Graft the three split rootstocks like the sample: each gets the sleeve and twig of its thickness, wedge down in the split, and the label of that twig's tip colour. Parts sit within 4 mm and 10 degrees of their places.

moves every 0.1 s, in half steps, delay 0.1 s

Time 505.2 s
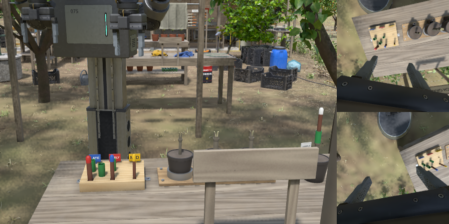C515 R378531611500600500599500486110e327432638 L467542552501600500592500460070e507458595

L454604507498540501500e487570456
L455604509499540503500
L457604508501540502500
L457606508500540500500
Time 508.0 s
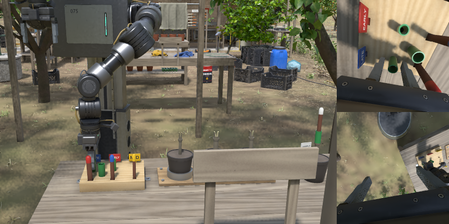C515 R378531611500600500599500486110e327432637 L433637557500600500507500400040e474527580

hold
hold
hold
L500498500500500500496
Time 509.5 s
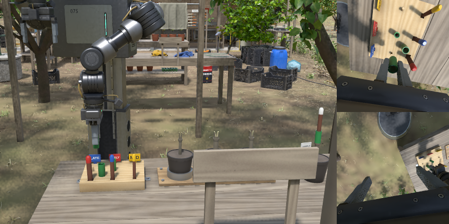C515 R378532611500600500599500486110e326432637 L440610557500600499507499400020e489503578

L605456505
L613472505
L615482506
L615486506
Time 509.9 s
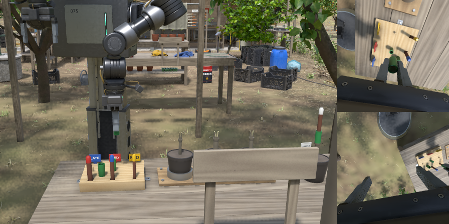C515 R378531611500600500599500486110e327432637 L461602558500600500507500400020e509497582

L615486506e596500538
L614488507
L615486506
L615486506e589506553
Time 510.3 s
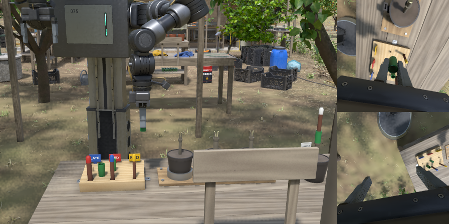C515 R378531611500600500599500486110e326432638 L485599559500600500507500400020e529496591

L615488506e584508556
L615488506
L615488506
L614486507
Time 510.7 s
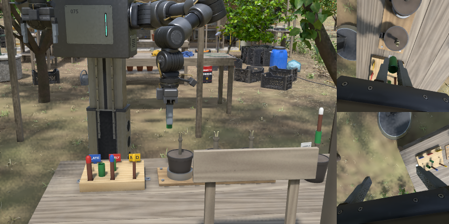C515 R378531611500600500599500486110e326432638 L508596560499600500507500400020e545497602

L614486507e558508557
L615486506
L617488508
L618488506
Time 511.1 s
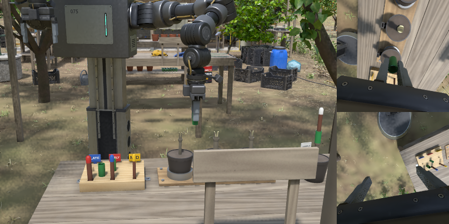C515 R378531611500600500599500486110e326432638 L531594561499600500507500400020e555499613

L617486505
L615486506
L614490507
L613498505
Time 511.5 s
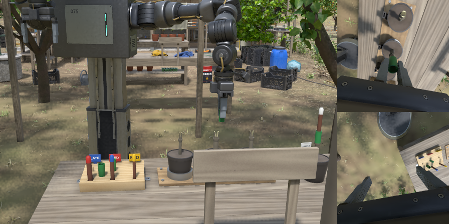C515 R378531611500600500599500486110e326432638 L555591563499600500507500400020e560499619

L607516504
L595532505
L563544503499502498500
L530542501e495534493
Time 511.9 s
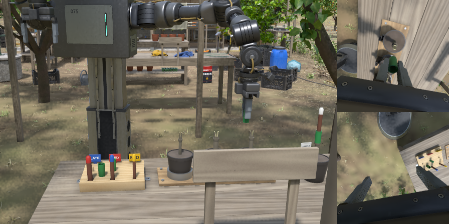C515 R378531611500600500599500486110e327432638 L575595564499600500507500400020e560503618

L507528500
hold
hold
hold
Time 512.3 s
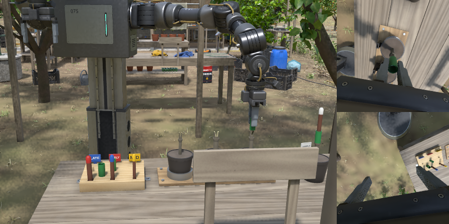C515 R378531611500600500599500486110e327432637 L577600564500600500506500400020e559507618

L500500500
hold
hold
hold
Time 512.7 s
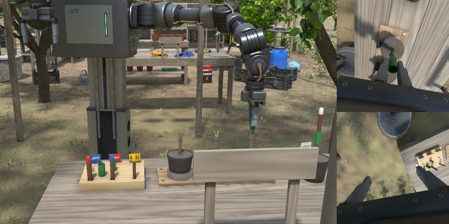C515 R378531611500600500599500486110e327432637 L577600564500600500506500400020e559507618

L498502501
L498506501
L498510501
L497510499
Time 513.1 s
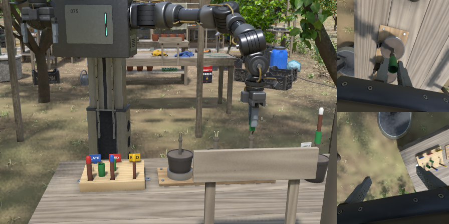C515 R378531611500600500599500486110e327432637 L577601564500600500506500400020e559507618

L500512500
L500512500
L500512500
L500510500
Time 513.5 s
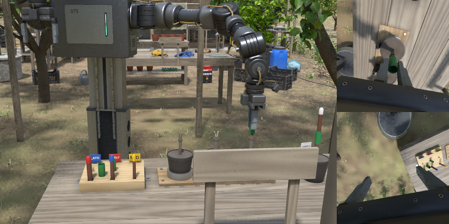C515 R378531611500600500599500486110e327432637 L577603564500600500506500400020e559508617

L500512500
L500512500
L498512501
L500512500
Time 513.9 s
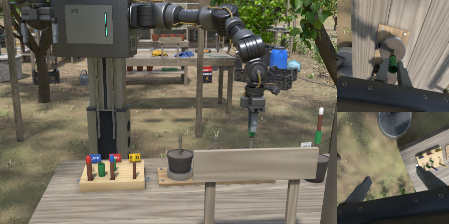C515 R378531611500600500599500486110e327432637 L577606564500600500506500400020e558510617

L500512500
L500508500
L500500500
hold
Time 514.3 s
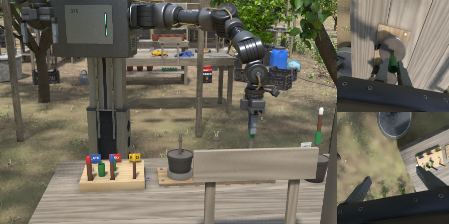C515 R378531611500600500599500486110e327432637 L577607564500600500506500400020e558511616

hold
hold
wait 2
L500500500500500500519
hold
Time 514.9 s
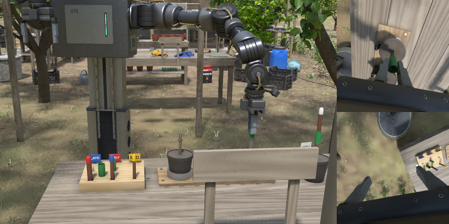C515 R378531611500600500599500486110e327432637 L577607564500600500506500400021e558511616

hold
hold
hold
hold
L496474501
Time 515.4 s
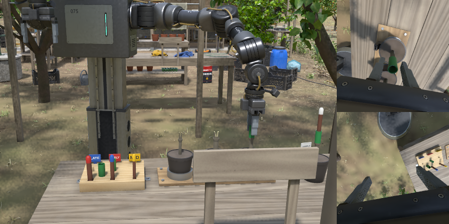C515 R378531611500600500599500486110e327432637 L577607564500600500506500400039e558511616

L484450499
L451444495
L413456489500500500504
L389474486
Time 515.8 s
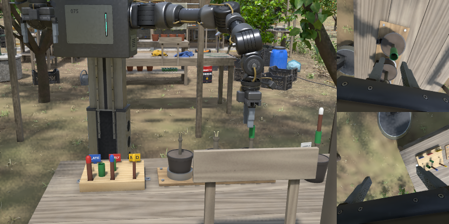C515 R378531611500600500599500486110e327432637 L568598563500600499507499400041e560506619

L381488485
L378498484
L379502486e472494466
Re500500500 L379504486e465494456
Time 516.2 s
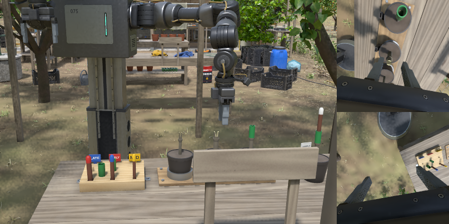C515 R378531611500600500599500486110e327432637 L544597560500600500507500400043e557505615

L376504485
L377504487
L378500484
L379504486
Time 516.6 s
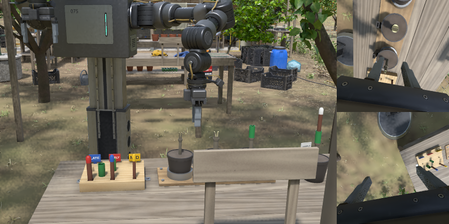C515 R378531611500600500599500486110e327432638 L523597557500600500507500400043e551505607

L379504486
Re500500500 L380504488e429500442
L378502484500500500500
L378502484
